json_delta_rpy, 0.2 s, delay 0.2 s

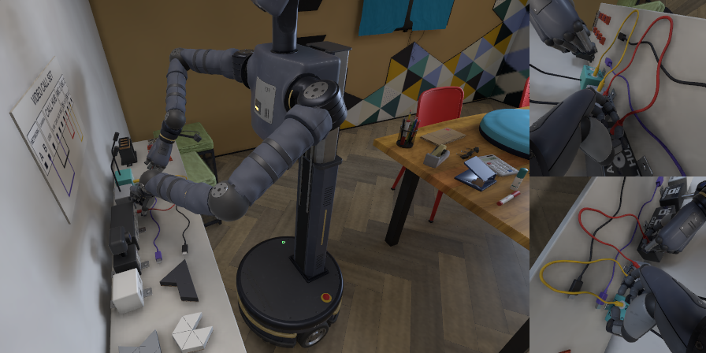R 461 -275 77, 36 -55 -75, 47 80 -37, 11, tips 17 28 107, 17 66 108, 7 44 74, -10 40 66, -21 39 59. L 554 -100 27, 44 -6 -90, 14 99 0, 1, tips 18 -35 107, 19 -57 108, 7 -45 63, -10 -43 56, -22 -42 51. Base. Camera 523 799 710, -37 -74 -57, -89 46 -2

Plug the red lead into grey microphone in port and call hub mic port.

{"left": {"position": {"x": 2.5, "y": 0.7, "z": -0.8}, "grip": 0.00}}
